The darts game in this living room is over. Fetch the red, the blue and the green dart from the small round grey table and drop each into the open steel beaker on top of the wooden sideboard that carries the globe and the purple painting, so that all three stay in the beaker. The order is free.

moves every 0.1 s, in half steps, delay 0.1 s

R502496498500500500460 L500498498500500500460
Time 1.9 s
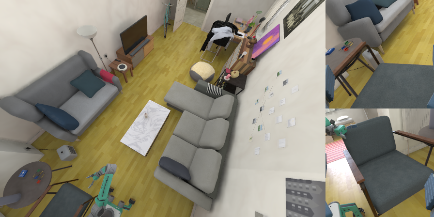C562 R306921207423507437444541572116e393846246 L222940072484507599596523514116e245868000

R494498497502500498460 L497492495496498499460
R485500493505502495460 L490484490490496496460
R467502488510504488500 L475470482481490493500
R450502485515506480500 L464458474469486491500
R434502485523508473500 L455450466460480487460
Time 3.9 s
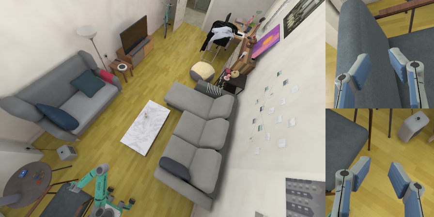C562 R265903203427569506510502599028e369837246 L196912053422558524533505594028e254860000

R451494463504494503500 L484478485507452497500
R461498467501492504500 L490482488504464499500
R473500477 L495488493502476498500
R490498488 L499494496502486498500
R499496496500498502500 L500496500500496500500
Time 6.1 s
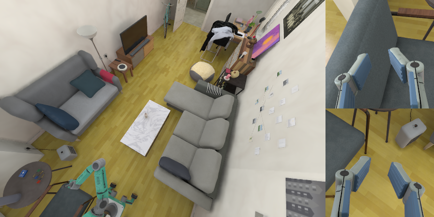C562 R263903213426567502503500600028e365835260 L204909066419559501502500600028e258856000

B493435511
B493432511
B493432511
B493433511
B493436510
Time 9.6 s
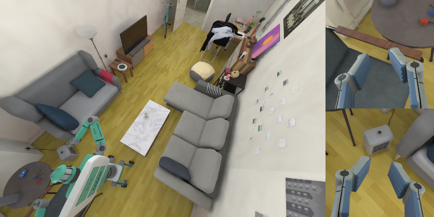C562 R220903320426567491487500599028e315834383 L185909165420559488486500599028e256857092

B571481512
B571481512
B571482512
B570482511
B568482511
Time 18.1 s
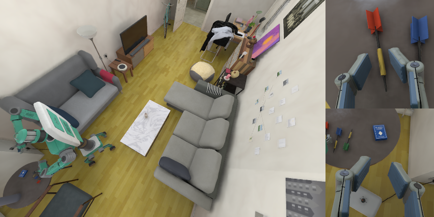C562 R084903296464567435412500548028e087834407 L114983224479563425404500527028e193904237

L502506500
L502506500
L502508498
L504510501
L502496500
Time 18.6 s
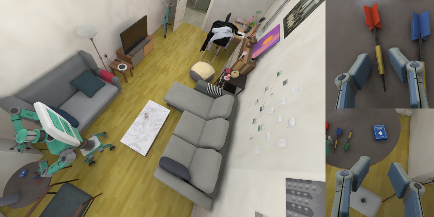C562 R085902296464567435412500548028e087834407 L114985224479563425404500527028e192905239

hold
hold
hold
hold
hold
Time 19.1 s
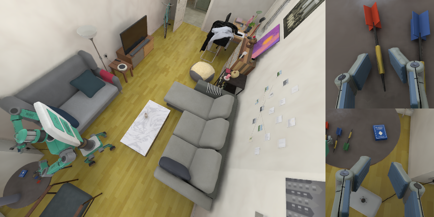C562 R084903296464567435412500548028e087834407 L114985225479563425404500527028e193905239

L504496499500500500472
hold
hold
L502496500
hold
hold
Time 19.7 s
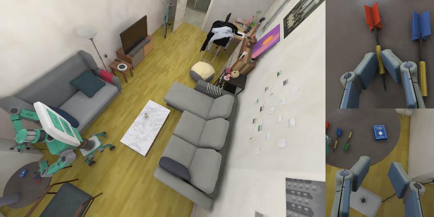C562 R084903296464567435412500548028e087834407 L114985224479563425404500527008e193905239

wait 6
R504506489 L502488500
R506518475 L504478499
R512536455502500500500 L509462493
R515552438 L518448489500500502500
R518568420502500498500 L534432481
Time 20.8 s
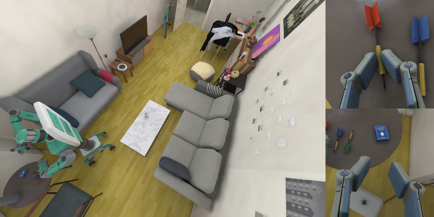C562 R085907291464567435412500548028e085835400 L115981224479563425404500527008e193902235

R517578410 L548420470498502500500
R518580404502498498500 L564412458498504500500
R520582406 L575410452498506500500
R520580406 L580408449498506500500
R520582406502500500500 L582408449498504500500
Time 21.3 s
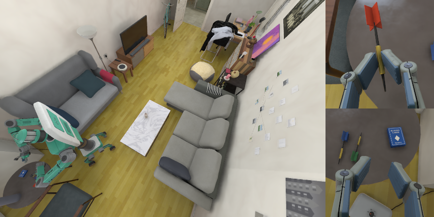C562 R089928267466569437412500548028e083847370 L128961216475562426405499531008e204888213

R518582406 L582408449498504500500
R518582406502500498500 L582408447498504500500
R518582406 L582408447498506500500
R518580406 L582408449498506500500
R517580412502498500500 L582408449496506499500
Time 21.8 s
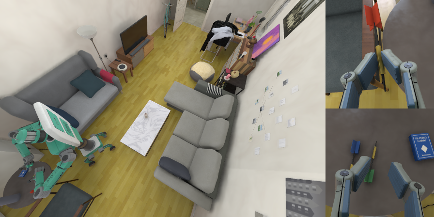C562 R094953239467571438412500548028e094869338 L151935201470561427407499537008e231867191

R515576421 L582408449496504499500
R511566437500500500500 L582408449498504500500
R508556453 L579408451498506500500
R503542468 L579406451498506500500
R501528482 L579408453498506502500
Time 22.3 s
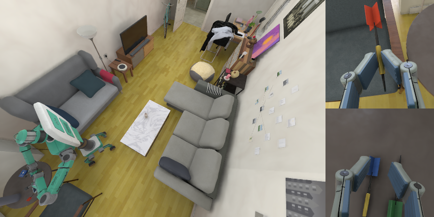C562 R097971222467572439412500547028e107882324 L170914188466560427409499541008e257855186

R497512493 L572414455498504502500
L565424462498504500500
L550440470498504500500
L534456479
L518474491
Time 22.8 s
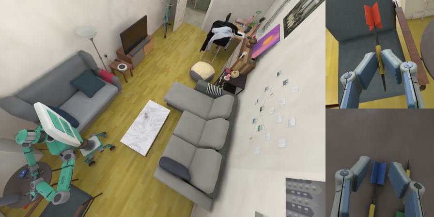C562 R097975219467572439412500547028e112886322 L188894177463559429411499546008e288851189

R499498504
L500496502498500500500
hold
hold
hold
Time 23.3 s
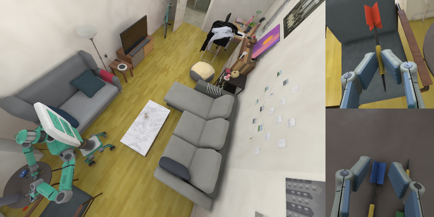C562 R097975219467572439412500547028e111887322 L190891175462559428411499546008e291851190

hold
L499496504
L497496506
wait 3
R501500504
R501506506
R501514508500498500500
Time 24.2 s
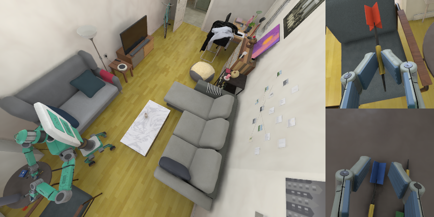C562 R097975219467572439412500547028e112887322 L190891176462559428411499546008e291851190

R501522508
R499526508
R501528506500500500472
R502520502
R502512502
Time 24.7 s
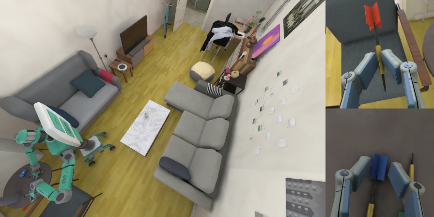C562 R097982220468572439411500546028e114892322 L190891176462559428411499546008e291851190

R499504504
hold
hold
hold
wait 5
R501488504
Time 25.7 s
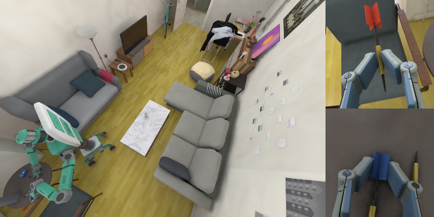C562 R097984220468572439411500546020e115894322 L190891176462559428411499546008e291851190

R501478506
R498460510498500500500
R499444518
R497426532498498500500
R496412548498498500500
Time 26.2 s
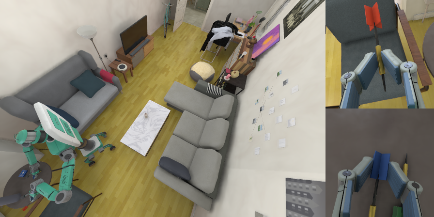C562 R097975223468571438411500546020e109888324 L190891176462559428411499546008e291851190

R493402564496496501500
R492396574496496501500
R489394579496496501500
R489394579496496501500
R491396580495496503500
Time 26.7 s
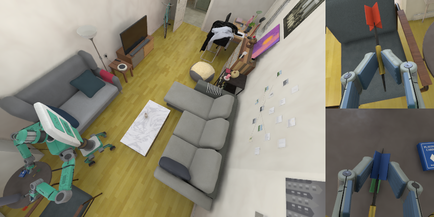C562 R095949240469568434410500544020e092868342 L190891176462559428411499546008e291851190

R491394580495496503500
R491394580496496501500
R488396581496496501500
R488396581496496501500
R489396579496498501500e500426595
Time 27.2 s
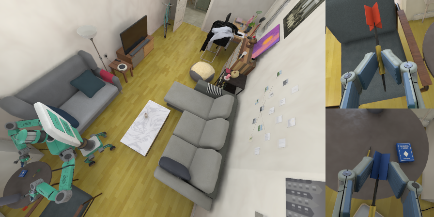C562 R092922261469564430408500540020e083848367 L190891176462559428411499546008e291851190

R491394580495498503500
R491398578495496503500
R490408569496496501500
R490424557
R493448539498498500500
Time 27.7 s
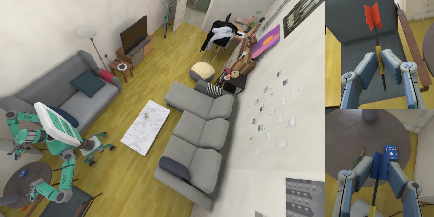C562 R090896280470561426407500538020e085832394 L190891176462558428411499546008e291851190

R496466524
R498484512
hold
L502496502
hold
R502496502
hold
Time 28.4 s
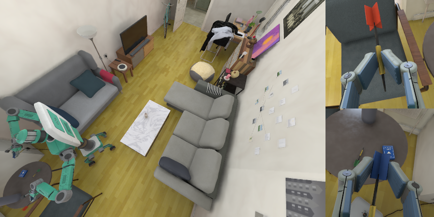C562 R089891284471560426407501537020e088828402 L190891176462559428411499546008e291851190

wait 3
R502492502e499496496 L500492502e496500497
R502480502e499482496 L500478502e496486497
R502462502e499466496 L502462502e496468499
R502450502e501454496 L501448504e498454500
R500446502e502450498 L501446504e498452500
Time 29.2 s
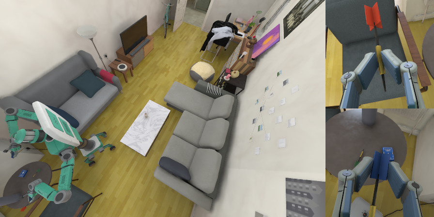C562 R089884284471560426407501537020e088821402 L190884176462558428411499546008e291845190

R500448502e502454498 L500448502e496456499
R500456502e499460496 L500456502e496460499
R502472502e495470495 L502470502e496466497
L502488502
hold
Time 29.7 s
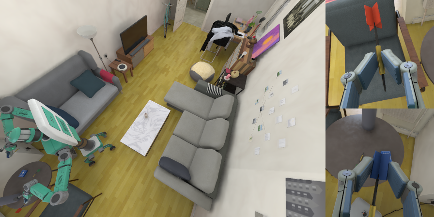C562 R089875284471560426407501537020e088813402 L190875176462559428411499546008e291837190

hold
hold
hold
B498499503
B489497515
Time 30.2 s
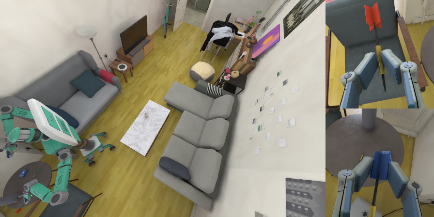C562 R089875284471560426407501537020e088813402 L190876176462559428411499546008e291836190

B477493531
B465489547
B457486559
B452485566
B451484568
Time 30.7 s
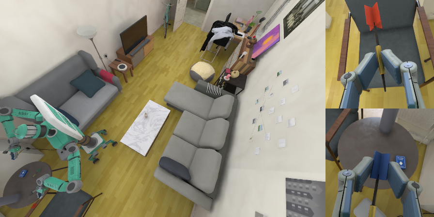C562 R110875278484560422402501520020e088813394 L229876189476558423404499529008e325836221

B454485564
B460487555
R496498501 B469490542
B482494526
B493498510
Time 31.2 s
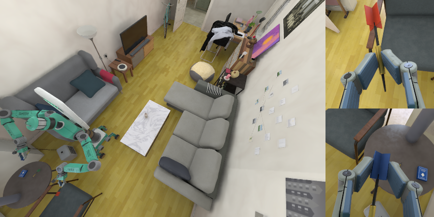C562 R131875277498560420400501503020e089813387 L263875210489558419401499513008e351836255

B498501501
B495501499
B491500499
B486500499
B483500499
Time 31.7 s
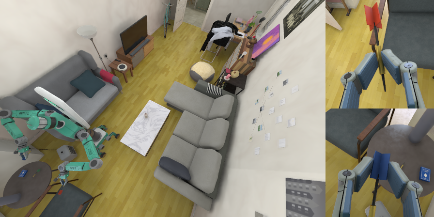C562 R133875278499560420400501502020e090812388 L266876213490559420401499512008e355836261

B479499500
B475499500
B472500500
B469500499
B465500499
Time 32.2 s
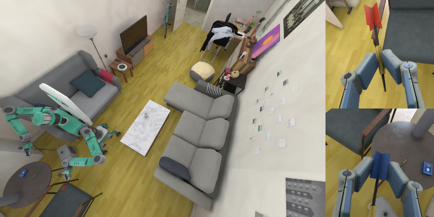C562 R140875291499560420400501502020e098812402 L272875225490558420401499512008e362836274

B461500499
B458500499
B456499500
B453499500
B450499499
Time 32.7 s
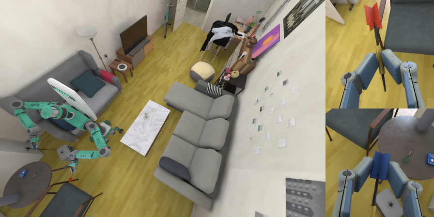C562 R149875309499560420400501502020e106812417 L282876243490559420401499512008e370836289

B446500499
B444500499
B441500499
B439499499
B437499499
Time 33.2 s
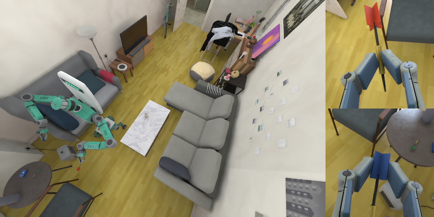C562 R163875335498560420400501503020e120812443 L295876268489559420401499512008e384836314

B435499499
B433500499
B431500499
B429499499
B427499499
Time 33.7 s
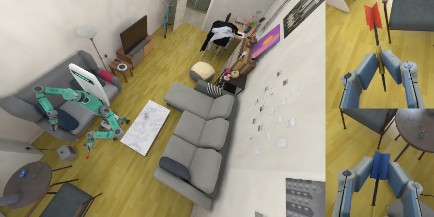C562 R180875366498560420400501503020e137812474 L312876299489559420401499513008e400836344

B426499499
B425500499
B424500499
B423500499
B423499498
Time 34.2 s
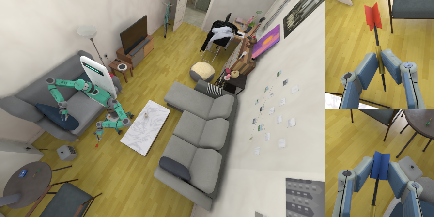C562 R199875401498560420400501503020e157812509 L331876334489559420401499513008e419836378

B422499498
B422499499
B421499499
B421499499
B422499499
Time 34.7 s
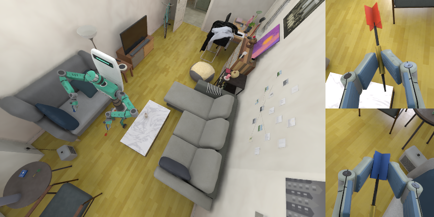C562 R219875438497560420400501504020e177813545 L351876370488559420401499514008e439836413

B423500499
B423500499
B423500499
B424499499
B425499498
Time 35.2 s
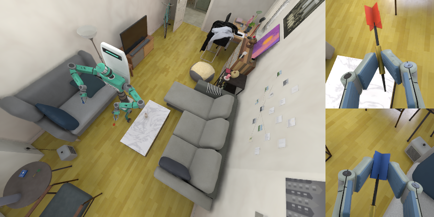C562 R240875474497560420400501504020e198813582 L371876405488559420401499514008e460836448

B427499498
B428499499
B430499499
B431500499
B433500499
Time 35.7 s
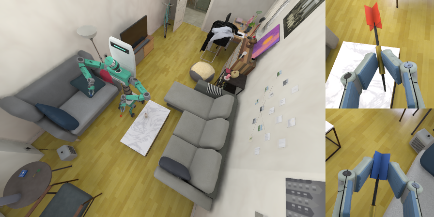C562 R258875508497560420400501505020e217813616 L389875438488558420401499515008e478836481

B435500499
B437499499
B440499499
B442499499
B445500499
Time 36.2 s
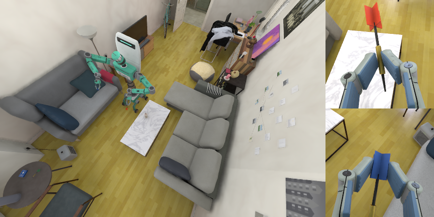C562 R277875540496560420400501505020e238813651 L407875470487558420401499515008e498836515

B447500499
B450500500
B453499500
B457499499
B460499499
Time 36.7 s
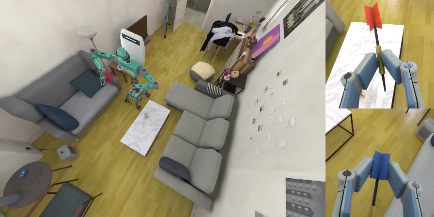C562 R289875561496560420400501505020e249813670 L419876490487558420401499515008e509836534

B463500499
B466500500
B469500500
B473500500
B476500499
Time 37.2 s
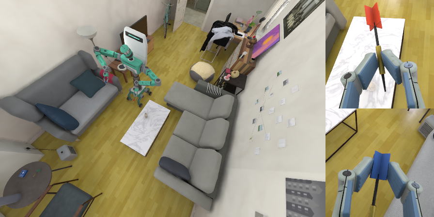C562 R298875577496560420400501506020e259813687 L428876506487558420401499515008e519836550

B480500499
B484500500
B488500500
B491500500
B494500500
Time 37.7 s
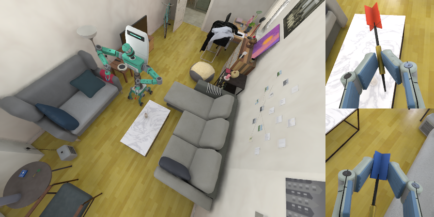C562 R303875584496560420400501506020e264813696 L433876514487558420401499516008e524836558

hold
B496500501
B491502503
B484504505
B477505508
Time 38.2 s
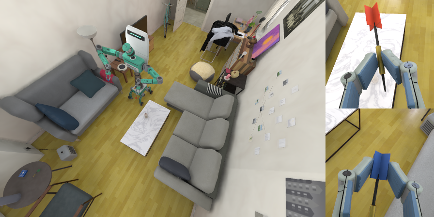C562 R305876586497560420400501505020e266812698 L435876516488559420401500515008e526836561

B471506510
B465507512
B459509513
B454510515
B450511517
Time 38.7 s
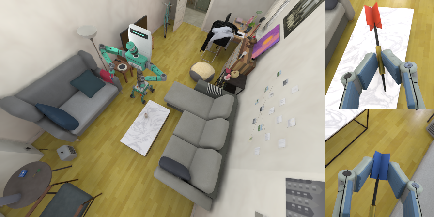C562 R321875595500560420400501501020e276812704 L454876531491559419401499511008e542836578

B445511518
B441512520
B437512521
B434513522
B431514523
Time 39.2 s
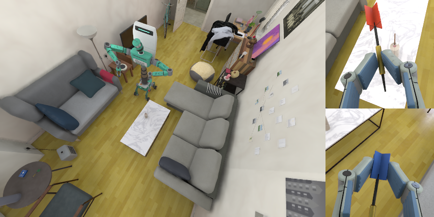C562 R348875612505560420400501494020e295812717 L486876557497559419400499504008e568836610

B429515524
B428515524
B427515524
B426514524
B426514525
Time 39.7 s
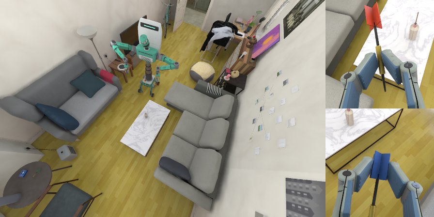C562 R380875636512560421401501485020e317812735 L522876593504559419400499495008e599836652

B427514525
B429515524
B430514523
B433514522
B435513522
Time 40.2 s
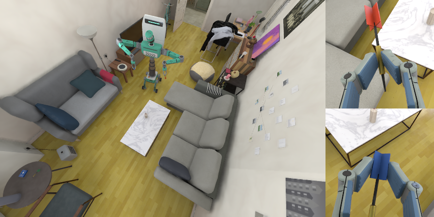C562 R409875662519560423403501476020e338813756 L554876632511559420401499486008e626836698

B439513521
B443512519
B447511517
B451510516
B457509515
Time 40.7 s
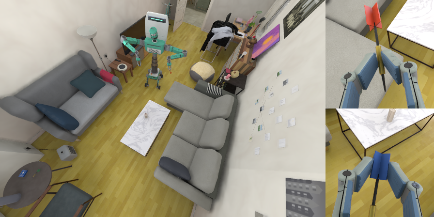C562 R431875686525560424405501470020e354813775 L578876666516559421402499479008e645836738

B463508513
B468506511
B473505509
B480504507
B487503504
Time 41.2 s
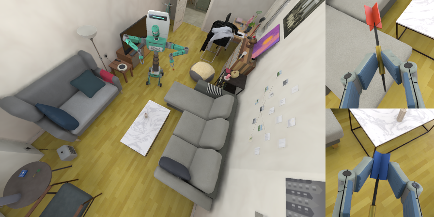C562 R443875700528560425406501466020e363813786 L591875687520558421403499475008e656836763

B493502502
B498503502
B500507504
B499514508
L504498503 B498523513
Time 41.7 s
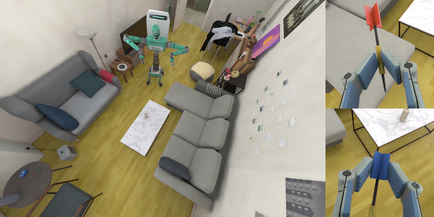C562 R447876701529560426407501464020e366813788 L594875690521558422404500474008e659836768

B497531517
B497538522
B496545526
B495551529
B494556532
